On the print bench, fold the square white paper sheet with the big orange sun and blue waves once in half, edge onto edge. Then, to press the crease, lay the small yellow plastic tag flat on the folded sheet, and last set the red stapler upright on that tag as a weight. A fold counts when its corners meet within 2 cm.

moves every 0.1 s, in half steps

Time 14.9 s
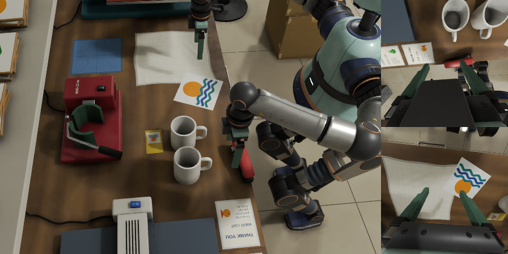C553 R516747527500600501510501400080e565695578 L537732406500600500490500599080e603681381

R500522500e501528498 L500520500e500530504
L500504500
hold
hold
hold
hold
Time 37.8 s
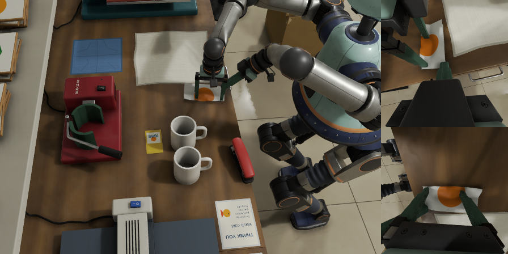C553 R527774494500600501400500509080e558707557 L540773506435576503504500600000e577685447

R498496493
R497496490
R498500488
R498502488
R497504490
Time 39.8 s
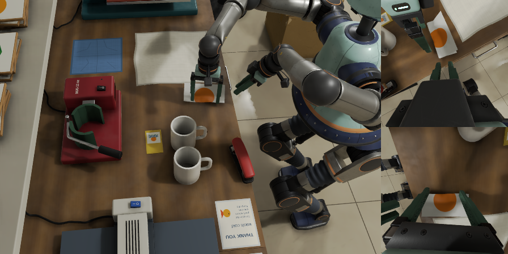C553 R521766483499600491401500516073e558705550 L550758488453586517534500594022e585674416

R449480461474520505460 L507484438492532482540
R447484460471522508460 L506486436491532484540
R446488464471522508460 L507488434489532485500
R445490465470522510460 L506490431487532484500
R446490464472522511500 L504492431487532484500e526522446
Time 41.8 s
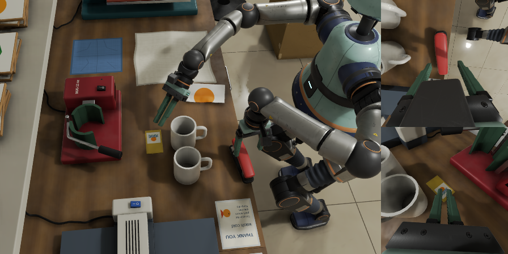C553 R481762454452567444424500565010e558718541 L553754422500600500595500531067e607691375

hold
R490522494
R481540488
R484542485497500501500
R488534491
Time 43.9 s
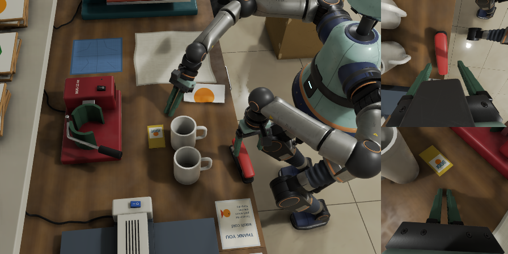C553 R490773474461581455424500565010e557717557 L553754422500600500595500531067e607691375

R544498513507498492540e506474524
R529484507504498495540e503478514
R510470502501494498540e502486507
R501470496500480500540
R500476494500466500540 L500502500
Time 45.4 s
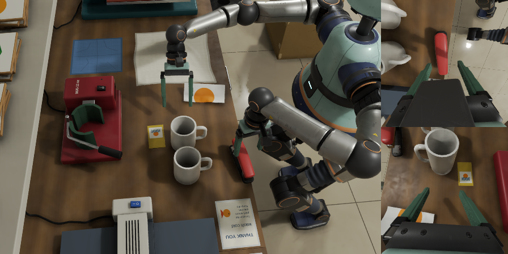C553 R498761472503582443400500496078e557716543 L553754422500600500595500531067e607691375

R497500501
hold
hold
R480502490489514500500
R459506479478526500500
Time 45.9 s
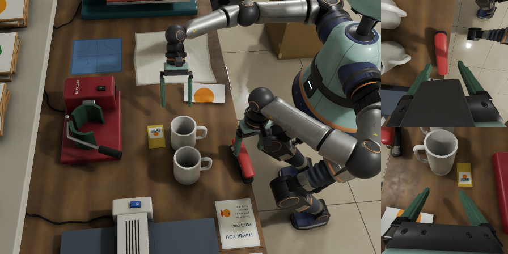C553 R496761471501580440400500499078e557717543 L553754422500600500595500531067e607691375

R453510473476530501500
R457508468477530504500
R457508466477532504500
R458512464476532506500
R462512461478528506500
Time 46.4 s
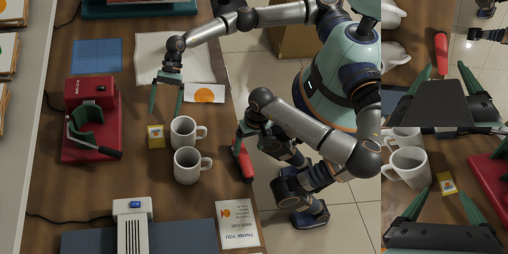C553 R485763463482567428403500525078e558724543 L553754422500600500595500531067e607691375

R468510466482524508500
R483506478490516505500
hold
hold
R500500500
hold
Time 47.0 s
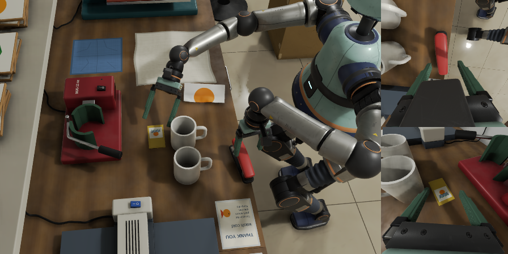C553 R480765457469558425408500538078e558728543 L553754422500600500595500531067e607691375

R499502497
R497518492
R494534487
R494534489
R497524492
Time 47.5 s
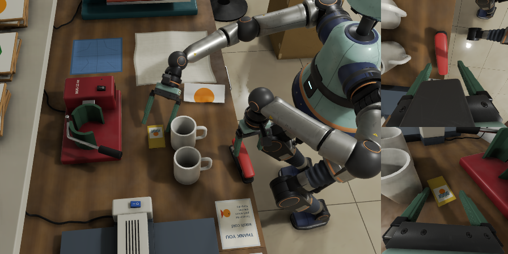C553 R479770455469558425408500538078e559730537 L553754422500600500595500531067e607691375

R499522497
R498518499
R498510499
R500508500500500500503
hold
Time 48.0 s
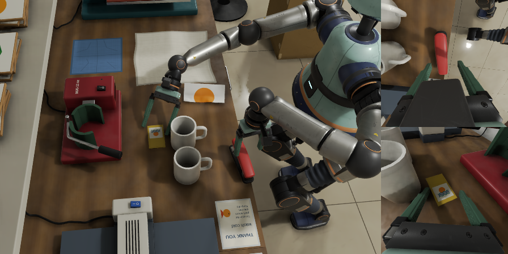C553 R479773455468557424408499539079e560731534 L553754422500600500595500531067e607691375

hold
hold
hold
R505506498
R508504497501500498490
R509502495
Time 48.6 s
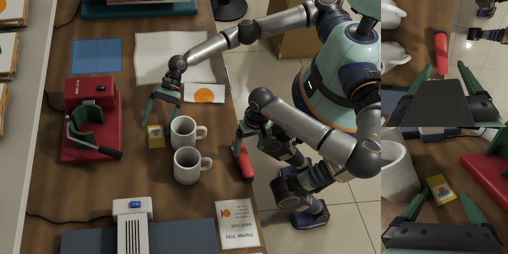C553 R479773455468557424408500539078e560732536 L553754422500600500595500531067e607691375

R510502495501500498484
R510502495
R504502500
R504502500
hold
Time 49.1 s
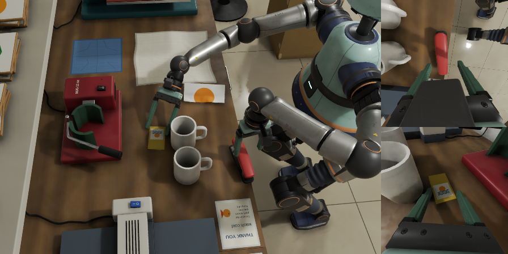C553 R481773454468557424408500539062e559732538 L553754422500600500595500531067e607691375

hold
R500502500500498500492
hold
R503502499501500498500
R503502499501500498497
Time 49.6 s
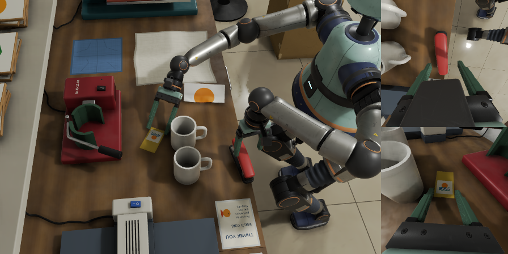C553 R481773454468557424408500538055e559732538 L553754422500600500595500531067e607691375

hold
hold
R501502498500500500490
hold
hold
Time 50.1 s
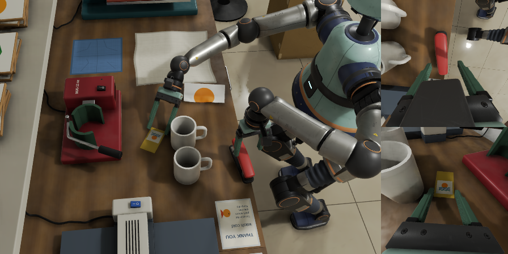C553 R481773454468557424408500538054e559732538 L553754422500600500595500531067e607691375

hold
R501498503
R505484510
R507466520
R512458530
R515464534
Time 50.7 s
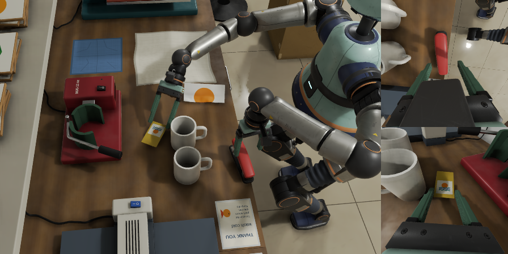C553 R483767458468557425408500538054e558729547 L553754422500600500595500531067e607691375

R510478523
hold
hold
hold
R508488507500514500500
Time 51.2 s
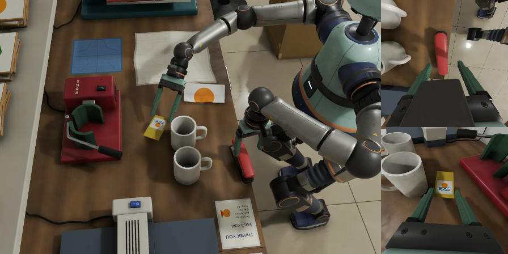C553 R484765461467558425408500540054e558728552 L553754422500600500595500531067e607691375

R518478514500530500500e501440558
R527478519500532500500e501420552 Le500500500
R532486521501528498500e506430539
R534490522499526497500e508450533
R536490523499526497500e508472529
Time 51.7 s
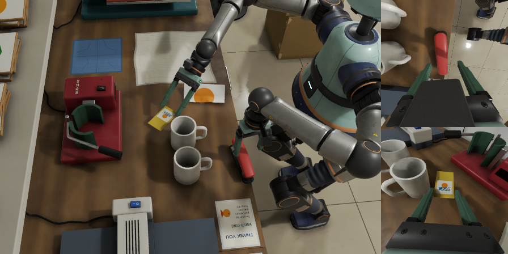C553 R492760467448557437422500563054e559712564 L553754422500600500595500531067e607691375

R545490528501532498500e507496531
R556486537501542498500
R566484545498548499500
R571486549498550499500e503492508
R573488550500552500500e498484493
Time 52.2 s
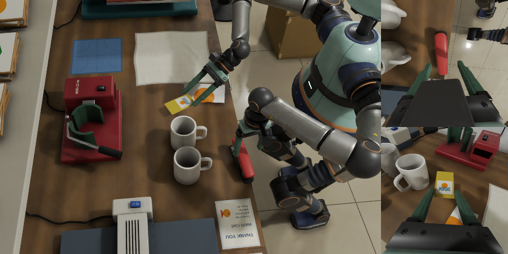C553 R509756478428557462454500589054e560711571 L553754422500600500595500531067e607691375

R575492549500550500500e495484474
R573498548500550500500
R570502547501550498500
R561508541501548498500e490492438
R550516532503546499500e492478428
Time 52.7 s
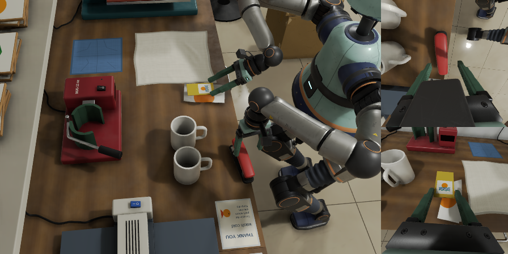C553 R527756491418557497497501600054e558709562 L553754422500600500595500531067e607691375

R532516521503534499500e496476445
R513508510503516499500
R503504503501506498500
hold
hold
hold
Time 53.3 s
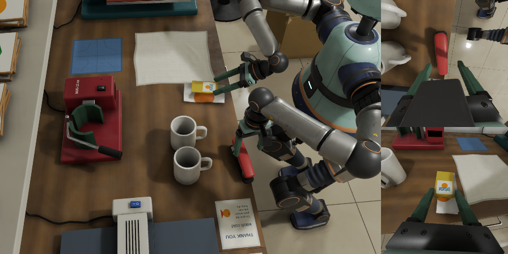C553 R530758493418557508510500600054e558706554 L553754422500600500595500531067e607691375

R500520504e500496500
R501540509e500496494
R501548513e499508497
R500546515e498518506
R501540513e498520506
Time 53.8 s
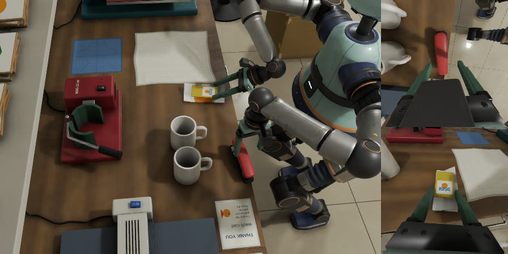C553 R530767496418557508510500600054e558707554 L553754422500600500595500531067e607691375

R502530505
R501524503
R500518500
R500512500
hold
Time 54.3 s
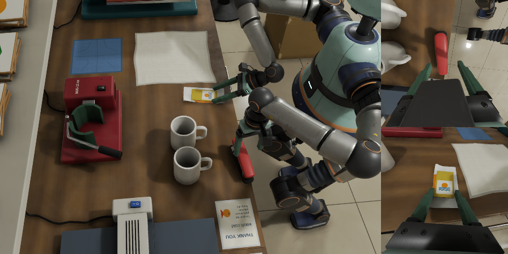C553 R530773496418557508510500600054e557711553 L553754422500600500595500531067e607691375

hold
hold
R500502500
R500500500499500497512
hold
hold
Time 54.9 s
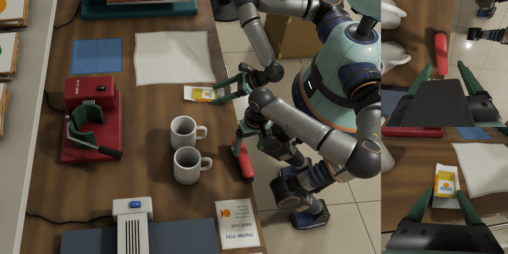C553 R530773496418557508510500600063e557711554 L553754422500600500595500531067e607691375

hold
hold
R499492502
R499480502
R500460500
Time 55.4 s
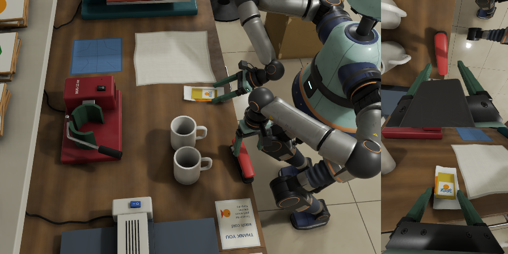C553 R530770497419558508510500600066e558709554 L553754422500600500595500531067e607691375

R500444504501498498514
R496442526500494485500
R494448554498490471500
R493460577498488467500e544464627
R493474590500488468500e556480630 L498504499
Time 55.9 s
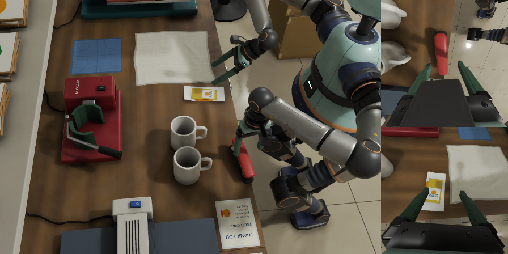C553 R529756510432573502502500600080e564700575 L553754422500600500595500531067e607691375

R492482596499488470500e566496623 L493526495500504500500
R492486598501488470500 L490548492500508500500
R491490600502490473500 L492560493500506500500
R492494598501490475500 L497562497
R494496586502492479500 L500558500
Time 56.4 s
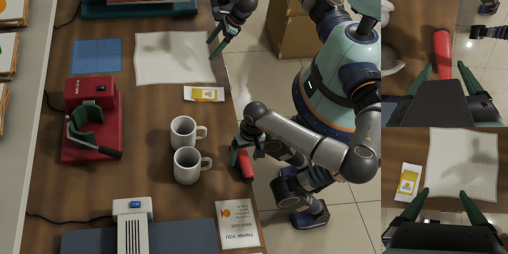C553 R527753534452587496493500600080e582702603 L551766421500600500596500528067e605696375

R495498567501494486500 L502550501e493512502
R496500537 L500530500
L500510500
R500500500503500499500
hold
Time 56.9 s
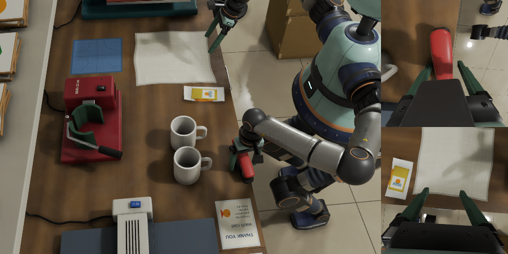C553 R527753543458591496490500599080e587704608 L551773421500600500596500528067e604698375

hold
L500498500500500500481
hold
hold
hold
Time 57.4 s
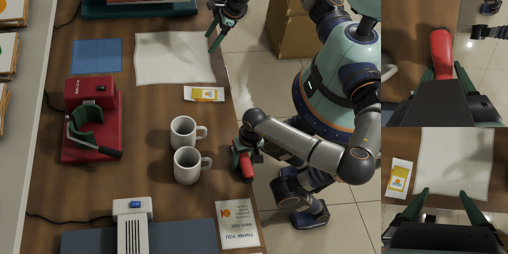C553 R527753543458591496490500599080e587704607 L551773421500600500596500528048e604698375

hold
hold
L500500500500500500480
hold
hold
hold
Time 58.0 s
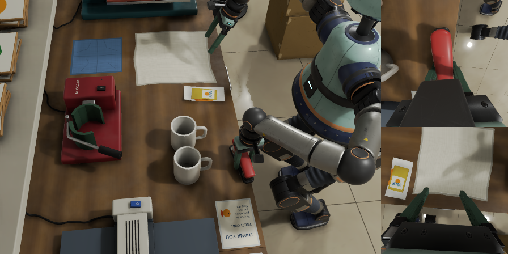C553 R527753543458591496490500599080e587704607 L551772421500600500596500528035e604698375

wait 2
L499500502500500500490
L496482509500492500500
L491460522500480500500
L481458553500468500500
L474468582500458500500
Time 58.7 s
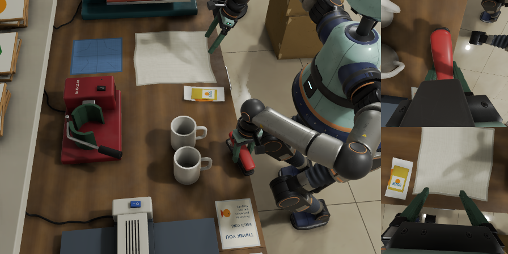C553 R527753543458591496490500599080e587704607 L549767427500600500591500541035e600695378

L467478599500456500500e438468570
L466482603499458502500e439472579
L466486603501458503500e444478583
L465490605502458501500e448484587
L466492603502460501500e453490591
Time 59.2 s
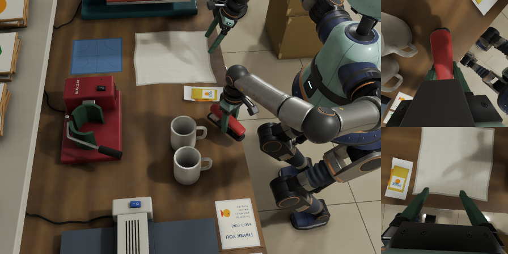C553 R527753543458591496490500599080e586703607 L540762455500600500567500574035e584688400

L467492605502460501500e458496595
L465494605502460501500e465502600
L465496605500458500500e470510604
L466500603499456502500e475516606
L467504599501456503500e484520606
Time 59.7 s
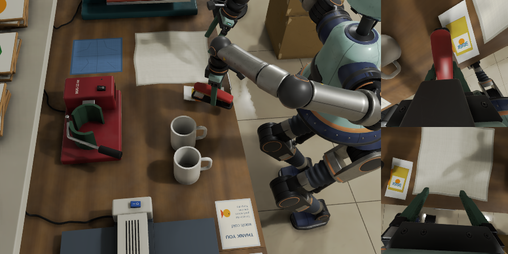C553 R527753543458591496490500599080e587703607 L531761481501600500537500593035e574690429

L471512583502458501500e491526593
L478516560500462500500
R500498500 L488510532499474502500
L496502509
hold
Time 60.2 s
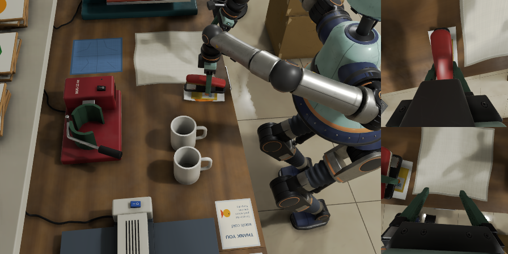C553 R527753543458591496490500599080e587704607 L526764498500600500506500600035e573695445

hold
hold
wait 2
L499500497
hold
hold
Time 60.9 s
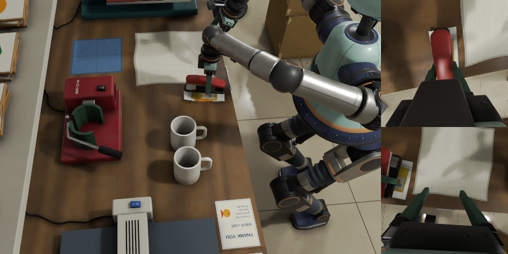C553 R527753543458591496490500599080e587704608 L525764497500600500507500600035e573695445

hold
L500516500
L499532502
L499532502
L499522502
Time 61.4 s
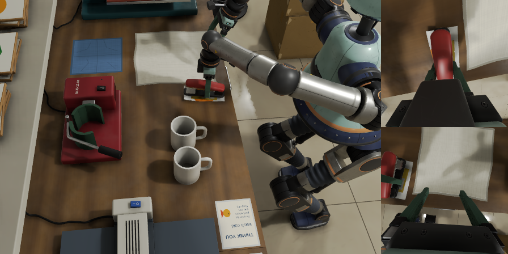C553 R527753543458591496490500599080e587704608 L525770498500600500507500600035e572698445

L500516500
L500514500
L500508500
L500508500
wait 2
L500506500500500500511
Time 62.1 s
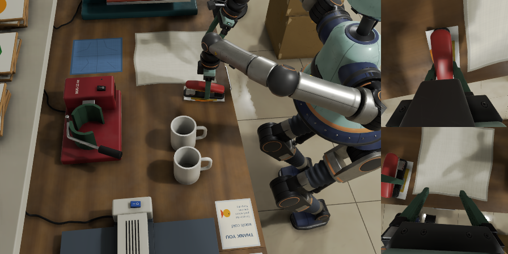C553 R527753543458591496490500599080e587704607 L525772498500600500506500600035e572699445

L500502500500500500527
hold
hold
hold
L500498500
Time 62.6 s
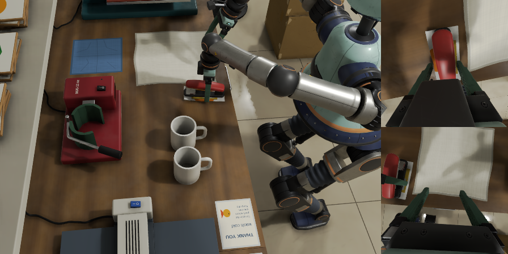C553 R527753543458591496490500599080e587704608 L525772498500600500507500600062e572699445

L500490500
L500478500
L500456500
L501434498501500498518e512466503
L506414496
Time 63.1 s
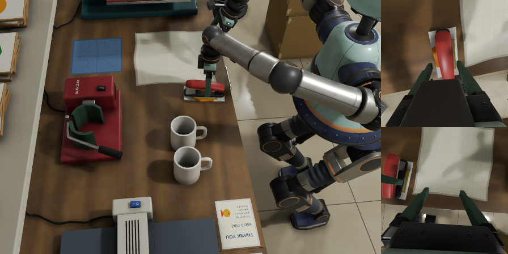C553 R527753543458591496490500599080e587704608 L525763498500600500506500600066e573694445

L516402491
L541408478
R500500500 L563426467e529432438
L563446467
L551462473500500500500
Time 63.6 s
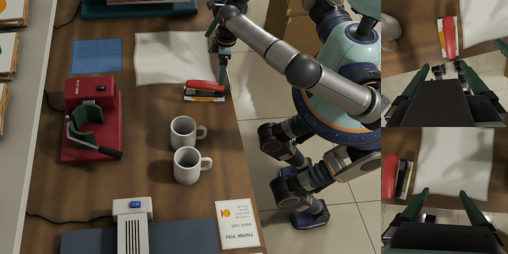C553 R527753543458591496490500599080e587704608 L535742492500600500507500600080e579679434

L528482483
L509494493
hold
hold
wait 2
L499502502
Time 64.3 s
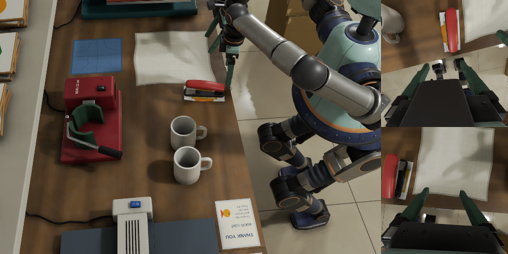C553 R527753543458591496490500599080e587704608 L541738489500600500507500600080e581676430

L499502504
hold
hold
hold
hold
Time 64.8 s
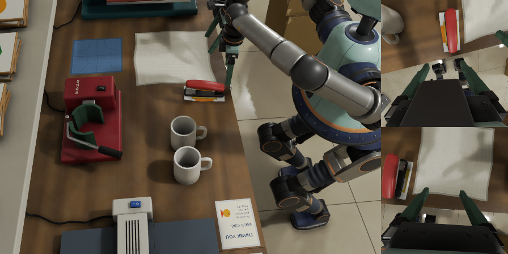C553 R527753543458591496490500599080e587704608 L540738490500600500507500600080e581677430

hold
hold
hold
hold
hold
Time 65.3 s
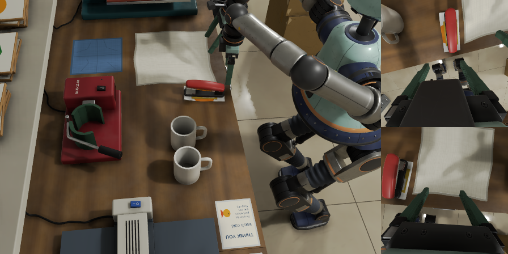C553 R527753543458591496490500599080e587704608 L540738490500600500507500600080e581677430

done
